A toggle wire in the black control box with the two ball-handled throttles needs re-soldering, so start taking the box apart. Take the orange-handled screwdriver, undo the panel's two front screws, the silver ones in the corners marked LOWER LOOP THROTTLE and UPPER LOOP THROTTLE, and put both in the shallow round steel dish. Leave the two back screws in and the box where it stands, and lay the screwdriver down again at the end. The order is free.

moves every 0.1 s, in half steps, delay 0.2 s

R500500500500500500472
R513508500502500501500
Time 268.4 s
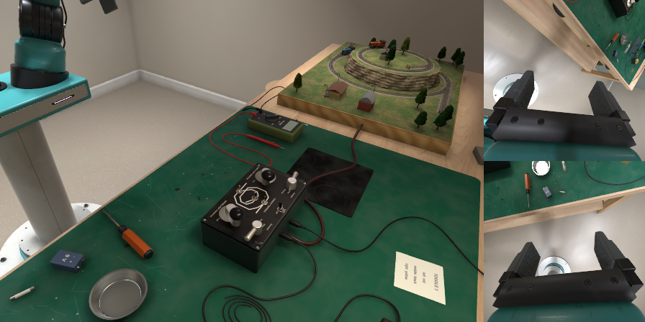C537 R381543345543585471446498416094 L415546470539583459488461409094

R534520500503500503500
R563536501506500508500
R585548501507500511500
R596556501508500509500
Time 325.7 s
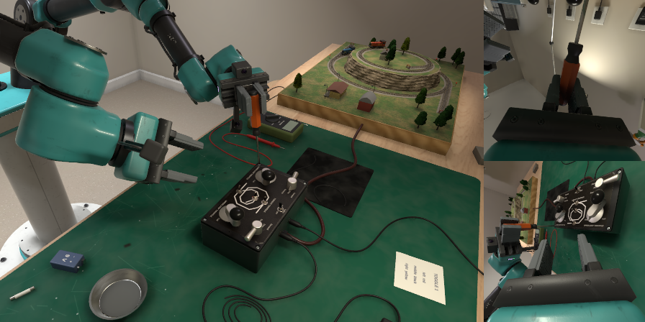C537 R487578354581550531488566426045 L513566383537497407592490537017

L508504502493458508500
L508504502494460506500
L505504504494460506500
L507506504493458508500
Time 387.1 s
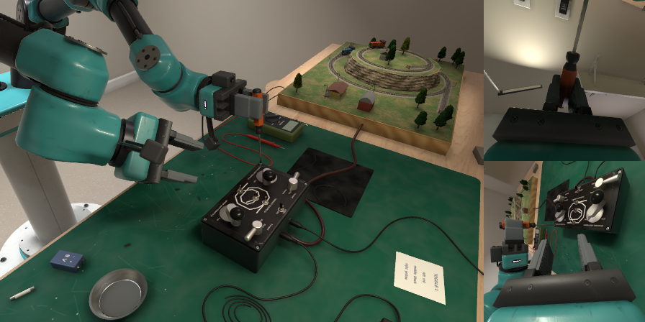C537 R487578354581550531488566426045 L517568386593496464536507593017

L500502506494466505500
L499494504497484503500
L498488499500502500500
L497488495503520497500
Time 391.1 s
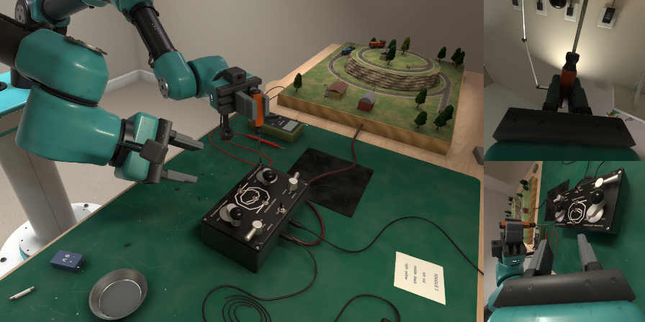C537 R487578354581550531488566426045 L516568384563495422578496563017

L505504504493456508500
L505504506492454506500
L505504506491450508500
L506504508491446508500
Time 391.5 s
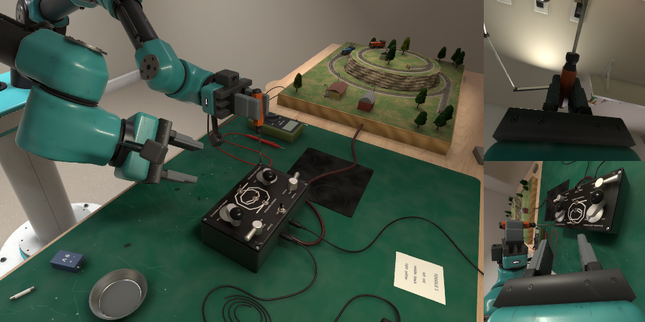C537 R487578354581550531488566426045 L516568385584495447554503584017

L502504507491448508500
L502504507492454506500
L500500506494466505500
L499492504
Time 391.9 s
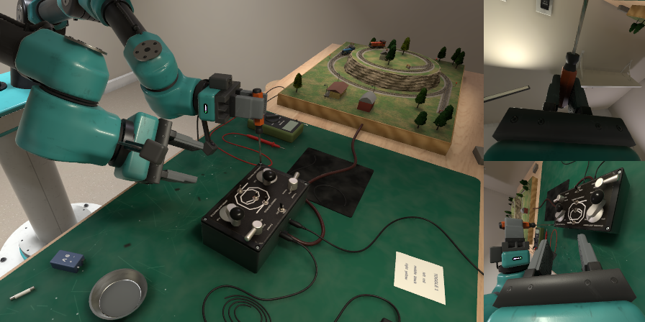C537 R487578354581550531488566426045 L517568387598498481519510598017

L498488499498502499500
L499490497503520497500
L500494494506536495500
L498496493508546494500
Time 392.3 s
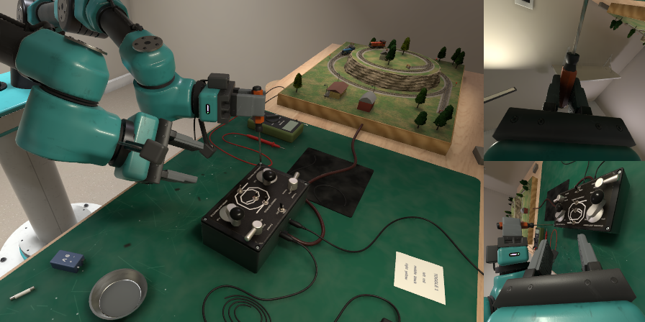C537 R487578354581550531488566426045 L517567387599498485515511598017

L496500492509552492500
L496500492508552494500
L496500492508548494500
L495500494506544494500
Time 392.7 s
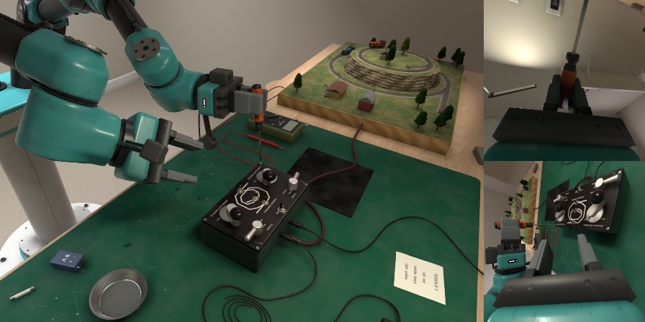C537 R487578354581550531488566426045 L516566386589495454546505589017

L497500497506540494500
L495500494506540494500
L495500494506540494500
L495500496506540494500
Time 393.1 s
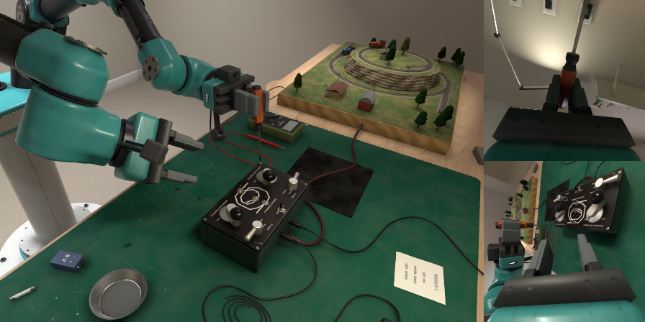C537 R487578354581550531488566426045 L516566384569495428572498569017

L494498498504540493500
L494500498504540493500
L495500496506540494500
L494500498506540494500
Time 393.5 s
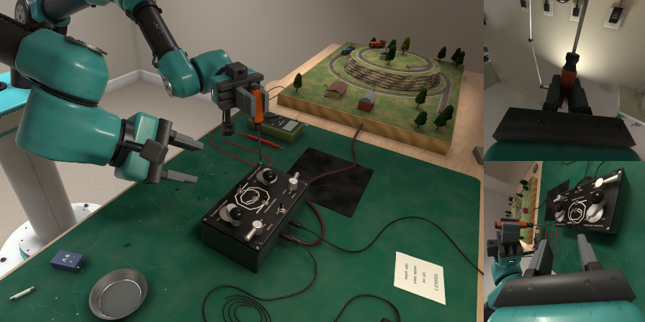C537 R487578354581550531488566426045 L514566383541497409591491541017

L494502500504542493500
L494502500504542493500
L496502501504536495500
L496504501503524497500
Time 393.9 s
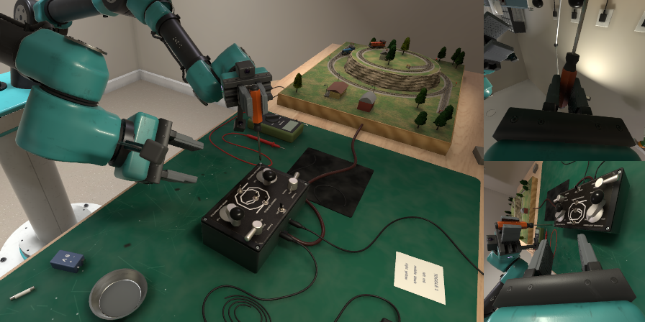C537 R487578354581550531488566426045 L513566383516500401598487516017

L497508501501512496500
L499510502
L500510500498502499500
hold
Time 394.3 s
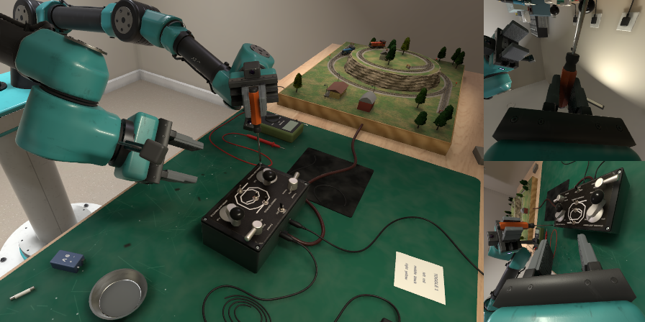C537 R487578354581550531488566426045 L512568383501503400599484500017

hold
hold
L503504499499494502500
L503502497497486501500
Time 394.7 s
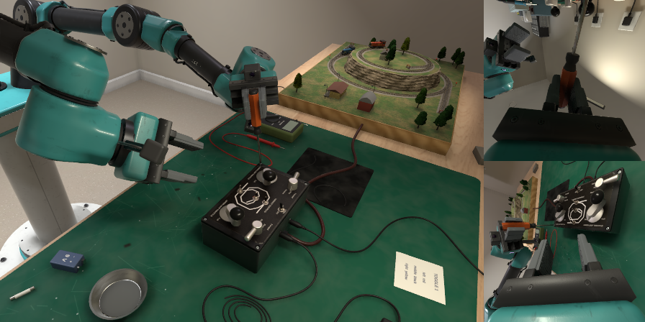C537 R487578354581550531488566426045 L512568383500502400599484500017

L505502497497474503500
L507502498494464505500
L506502500492460506500
L506502500494458506500
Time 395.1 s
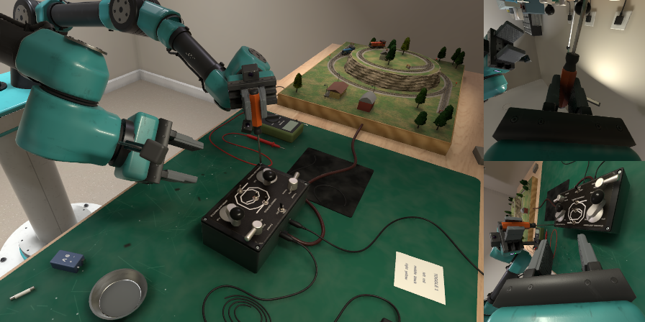C537 R487578354581550531488566426045 L513568383514500401598486514017

L508502500494458506500
L508502502494458506500
L508502502494458506500
L506502502494458506500
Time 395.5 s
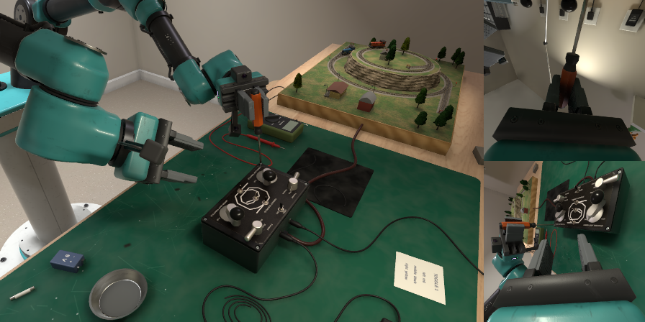C537 R487578354581550531488566426045 L515568383543496410590491543017

L505502504494458506500
L505504504492456506500
L507504504493456508500
L505504504493456508500
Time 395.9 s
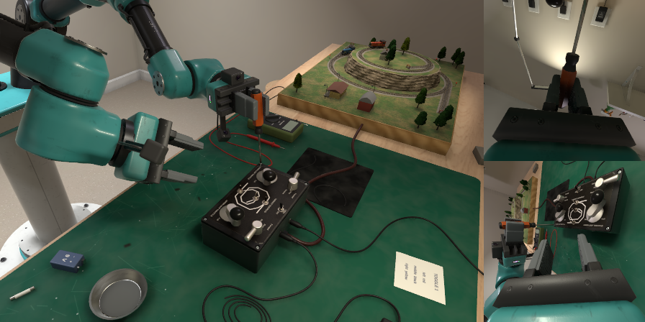C537 R487578354581550531488566426045 L516568384568494427573497569017

L505504506491454508500
L504504508491450508500
L504504508491446508500
L502504507491448508500
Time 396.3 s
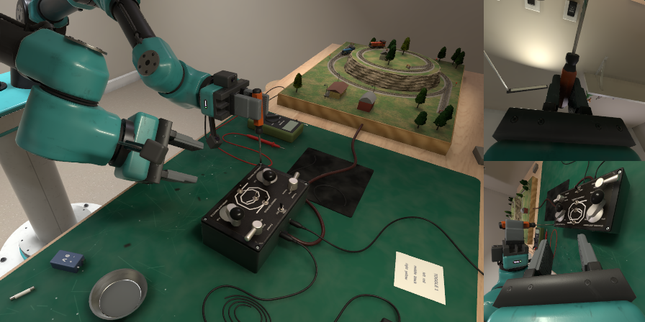C537 R487578354581550531488566426045 L517568386589495455546505589017

L500504506492456506500
L499500504494468505500
L497492501497482503500
L497488501500502500500
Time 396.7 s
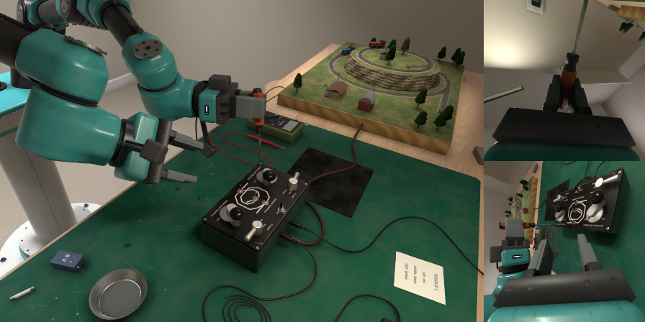C537 R487578354581550531488566426045 L517568387599498488512512599017

L499490497503522497500
L499494496506536495500
L498498493508546494500
L499498491509552492500
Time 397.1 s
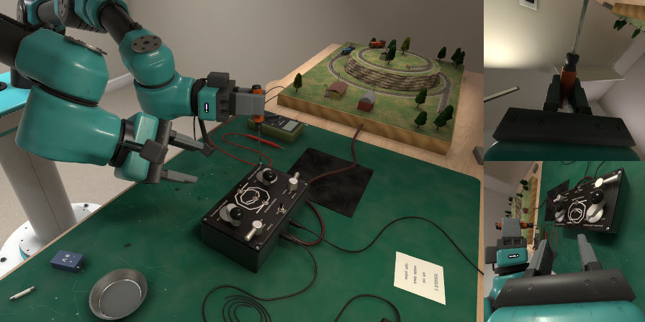C537 R487578354581550531488566426045 L517567387598497481519511598017

L496500492509550492500
L495500494508546494500
L495500494508544494500
L497500495506542494500
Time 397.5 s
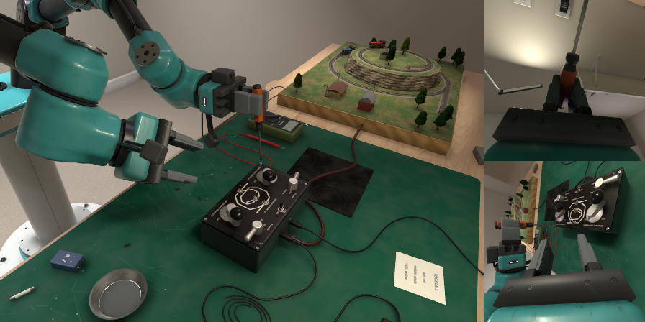C537 R487578354581550531488566426045 L516566385584495447554503584017

L495500494506540494500
L495500494506540494500
L495500496504540493500
L495500496504540493500
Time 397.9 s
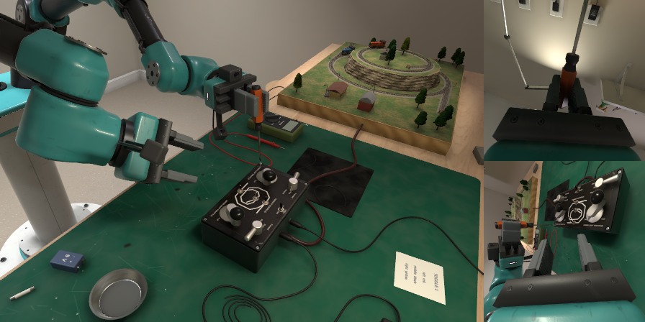C537 R487578354581550531488566426045 L515566384564496423577496564017

L493500496506540494500
L494500498506540494500
L494500498504542493500
L494500498504542493500
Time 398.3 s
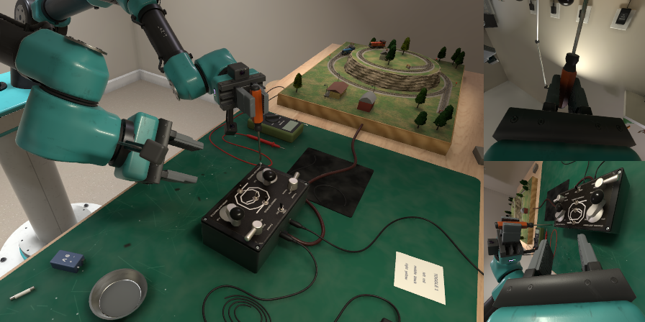C537 R487578354581550531488566426045 L514566383538498408592490538017

L494502500504542493500
L496502501504534495500
L497504501503524497500
L496504501501514498500
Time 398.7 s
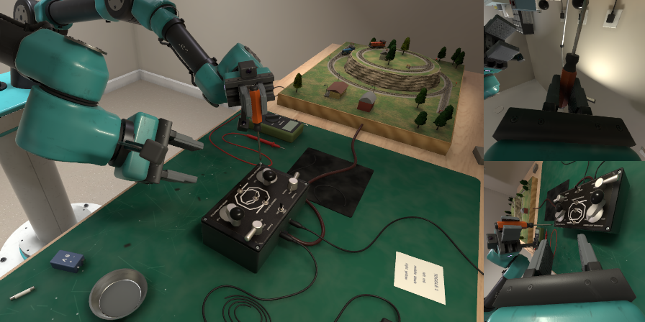C537 R487578354581550531488566426045 L513567383509501400599485509017

L499514502
L500510500
hold
hold
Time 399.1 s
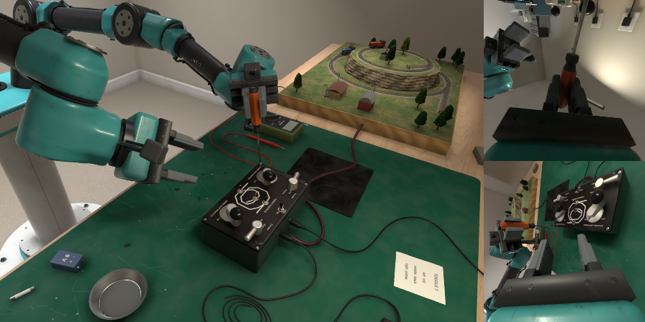C537 R487578354581550531488566426045 L512568383500502400599484500017

hold
L501502498500494500500
L503502497497486501500
L505502497494476505500
L507500498494466506500
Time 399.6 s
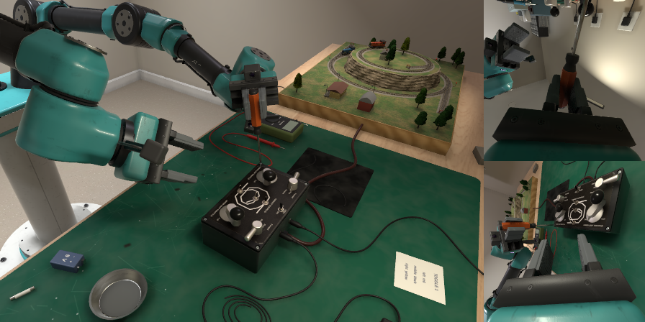C537 R487578354581550531488566426045 L513568383505501400599485505017

L506502500494460506500
L506502500494456506500
L506502500494456506500
L506502502494458506500
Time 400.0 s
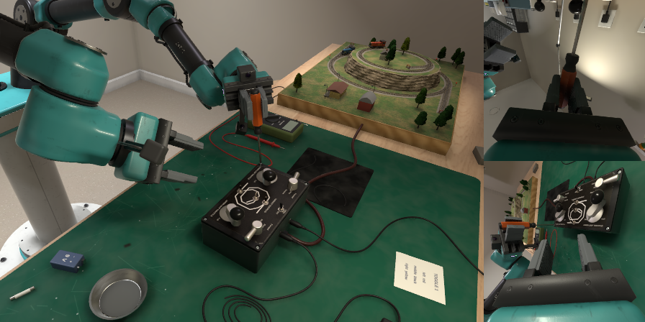C537 R487578354581550531488566426045 L514568383529497404595489529017

L506502502494458506500
L508502502494458506500
L507502504493460508500
L505502504491458508500
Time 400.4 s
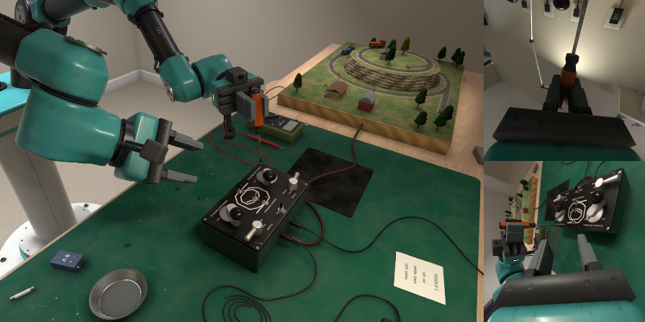C537 R487578354581550531488566426045 L515568384560495420580495560017

L505504504494456506500
L503502503494456506500
L505502506491454508500
L505504506491450508500
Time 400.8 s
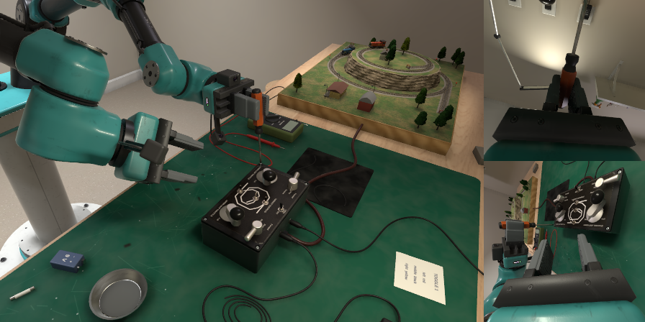C537 R487578354581550531488566426045 L516568385580494440560501580017

L504504508491448508500
L502504507491450508500
L502504507491456508500
L501500504494466505500
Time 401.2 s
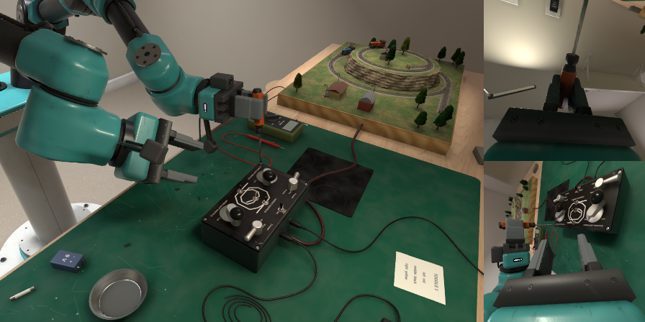C537 R487578354581550531488566426045 L517568387596496473527509596017

L497492503497484501500
L497486501500504500500
L499490497503522497500
L500496494506534495500
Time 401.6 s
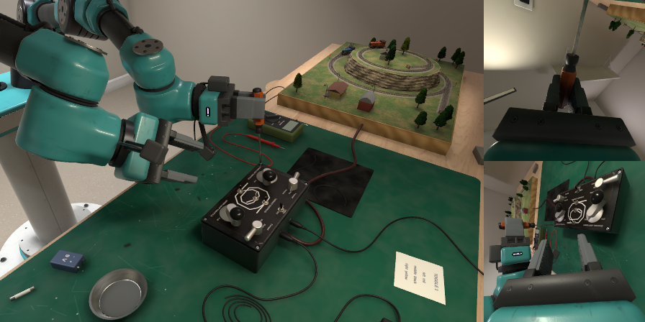C537 R487578354581550531488566426045 L517568388600499492508512599017

L499498491508546494500
L496498492509552492500
L495500494509552492500
L496500492508548494500
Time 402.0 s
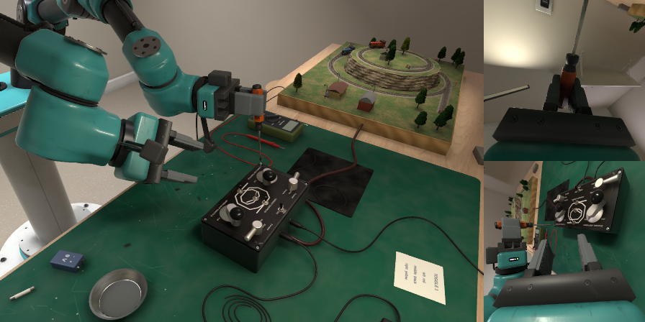C537 R487578354581550531488566426045 L516566386591495459541506591017

L496500492506544494500
L497500495506542494500
L495500496506540494500
L495498496506538494500
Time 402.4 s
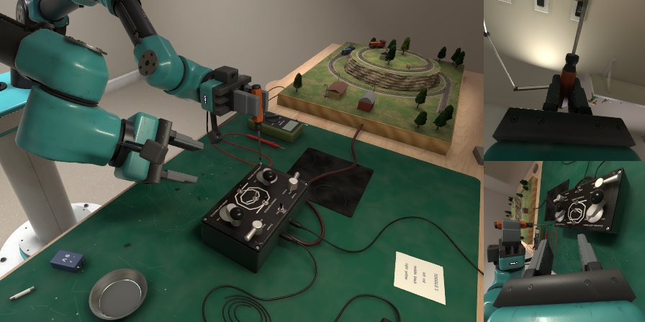C537 R487578354581550531488566426045 L516567385574495433567500574017

L495498496506540494500
L495500496506540494500
L495500496504540493500
L494500498504542493500
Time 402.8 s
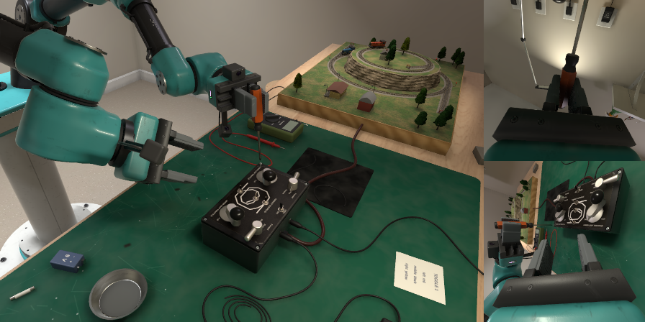C537 R487578354581550531488566426045 L515566384551497414585493551017

L494500500504542493500
L494500498504542493500
L494502498504542493500
L496504501504536495500
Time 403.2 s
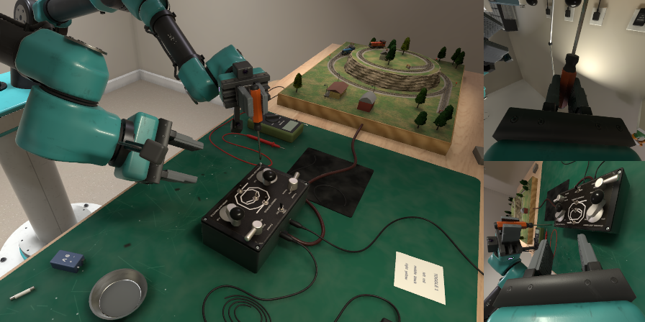C537 R487578354581550531488566426045 L513566383523499403597488523017

L497504503503524497500
hold
hold
L498498499500502500500
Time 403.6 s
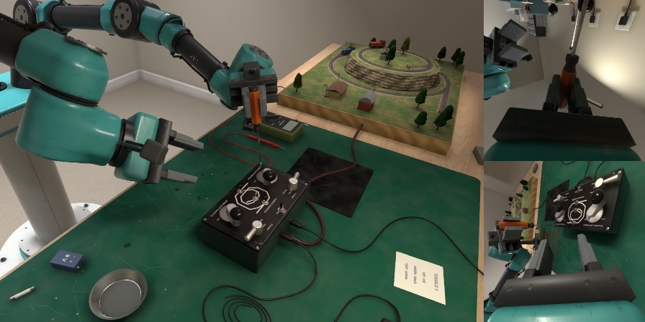C537 R487578354581550531488566426045 L512567383501502400599484501017

hold
hold
L500506500
L500514500
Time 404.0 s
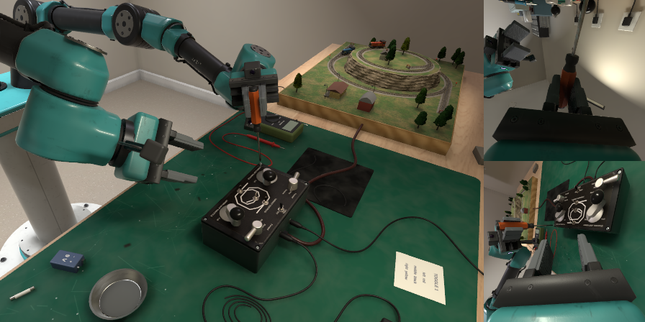C537 R487578354581550531488566426045 L512567383500502400599485500017

hold
hold
L501500498
L501492498
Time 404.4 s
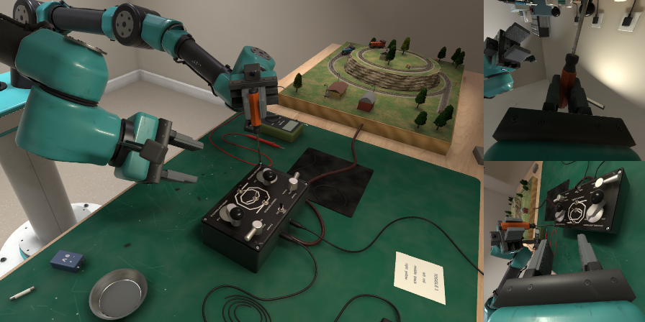C537 R487578354581550531488566426045 L512568383500502400599484500017

hold
hold
L502506501
L500512500
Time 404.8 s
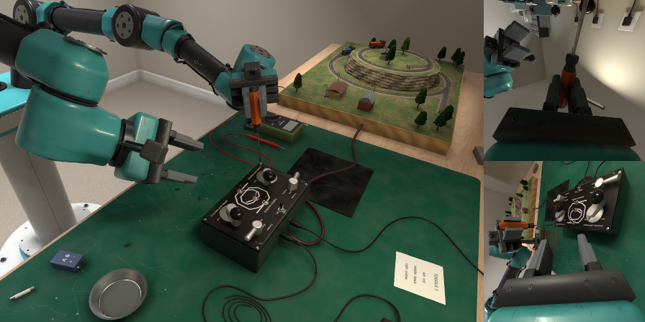C537 R487578354581550531488566426045 L512567383500502400599484500017

L500510500
L500504500500500500500
hold
hold
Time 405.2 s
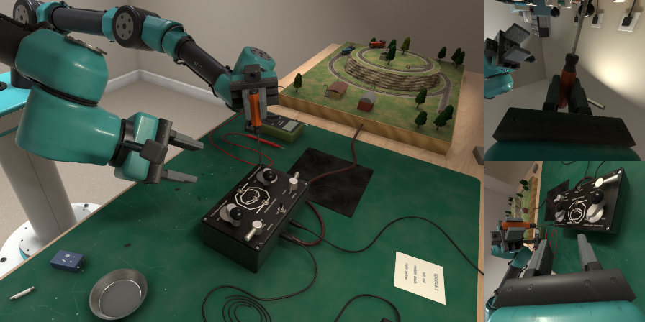C537 R487578354581550531488566426045 L512568383500502400599484500017

L503502497500494500500
L503502497497486501500
L505502497495476503500
L506502500494466505500
L506502500494460506500
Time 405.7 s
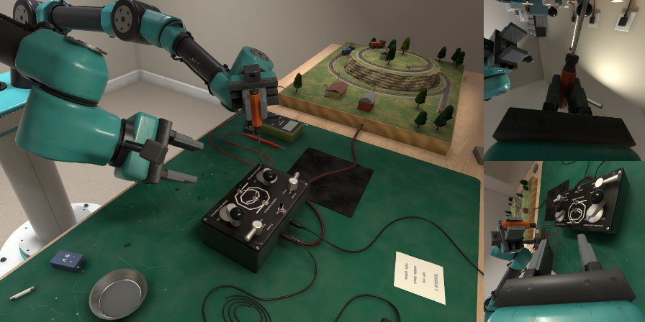C537 R487578354581550531488566426045 L513568383507501400599485507017

L506502500494458506500
L506502500494458506500
L506502502494458506500
L508502502494458506500
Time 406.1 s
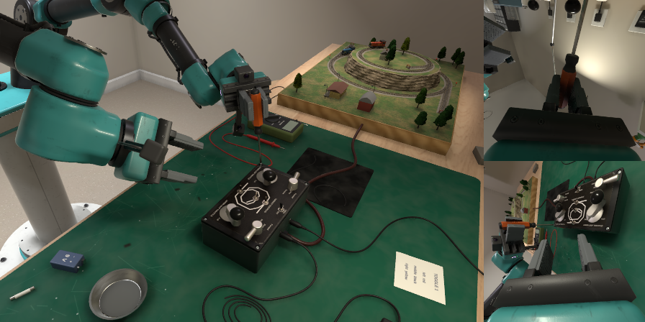C537 R487578354581550531488566426045 L514568383535497407593490536017

L506502502494458506500
L505502504494458506500
L505504504493458508500
L505502504493458508500
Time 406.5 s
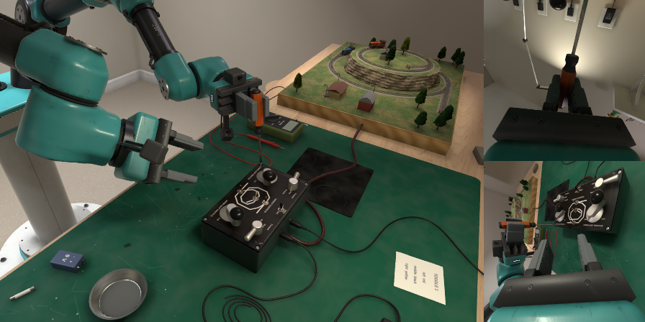C537 R487578354581550531488566426045 L515568384562495422578496563017

L505502504493456508500
L505504506491454508500
L504504508491450508500
L504504508491446508500
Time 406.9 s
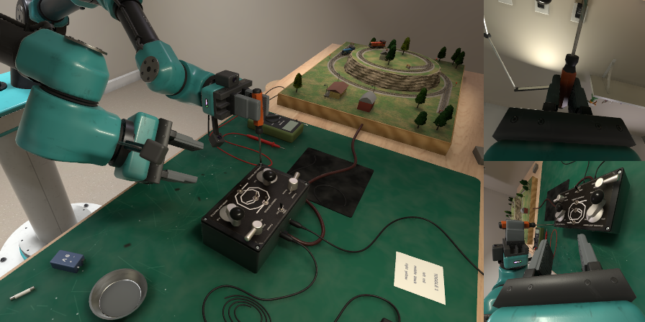C537 R487578354581550531488566426045 L517568385586495450550504586017

L502504507491450508500
L502504507491454508500
L501502504494466506500
L497492503497484503500
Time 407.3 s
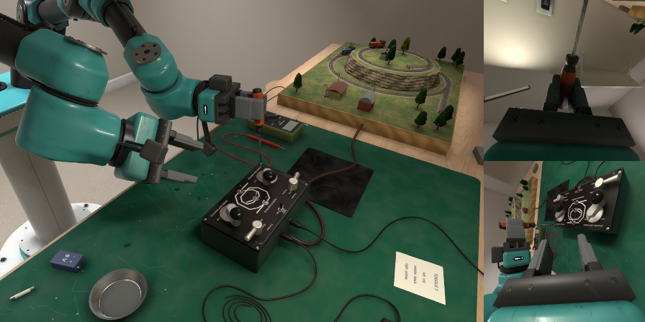C537 R487578354581550531488566426045 L517569387598497481519510598017

L497488501500502500500
L499488497503518497500
L500494494506534495500
L498496493506546494500
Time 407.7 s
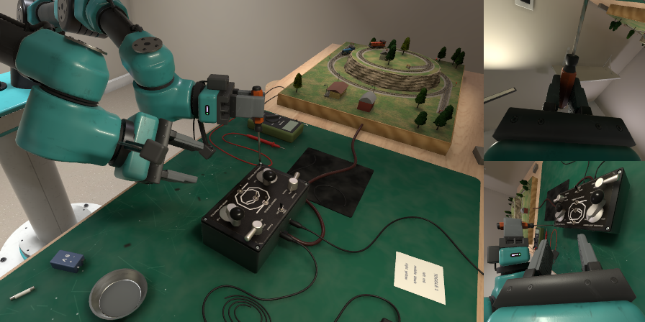C537 R487578354581550531488566426045 L517567387599498488512512599017

L498498493509552492500
L498502493509552492500
L495500494508546494500
L495500494508544494500
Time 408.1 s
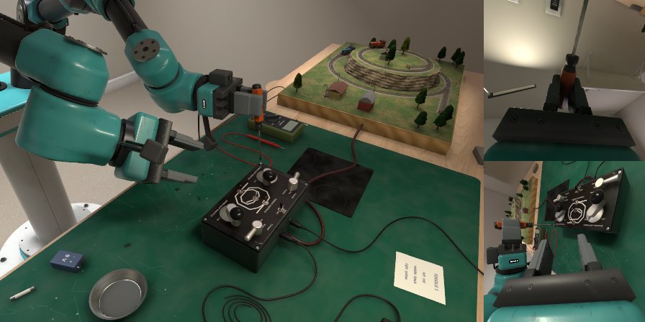C537 R487578354581550531488566426045 L516567386589495455545505589017

L497498495506542494500
L497502495506540494500
L495498496506538494500
L495500496506540494500
